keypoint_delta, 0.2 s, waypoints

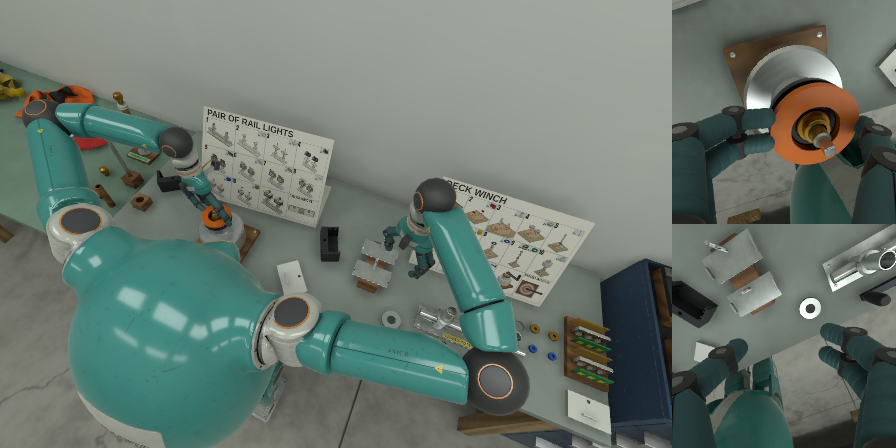R 219 693 377, 0 100 1, 68 0 -73, 65, tips 0 -42 145, 12 40 146, -12 40 146. L -290 805 566, 14 98 -11, 79 -18 -58, 70, tips 0 72 146, 12 -15 130, -12 -15 130. Base. Camera 954, 7 83 56, 100 -9 0

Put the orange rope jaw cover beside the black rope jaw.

R500500500497500503503500497t500500500i500500500m500501500 L499500499487503509511498491t500491503i500504498m500505498 B500500500
